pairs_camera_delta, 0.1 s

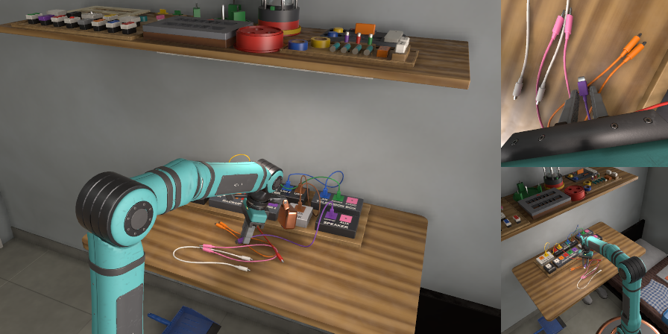R -16 222 1357, -27 87 40, -24 -47 85, 22. Base. Camera 864, 1 -88 -48

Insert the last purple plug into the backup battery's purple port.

position x=+0 y=+0 z=+0 grip=-22 | base forward=+0 left=+0 turn_left=+0.0
